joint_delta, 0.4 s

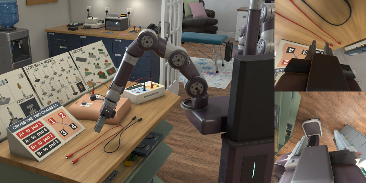R joints 8 4 -3 126 0 53 -8, 344 -227 1054, 0 0 -100, 0 -100 0, 94. L joints 73 34 14 108 -95 16 -80, 137 652 879, -14 48 -87, -97 10 21, 30. Torso joints 671. Base. Camera -1280 808 1600, 91 -23 -35, -24 -97 0

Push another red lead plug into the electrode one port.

R500500500500500500501500 L483554547375508646712500 B500500500
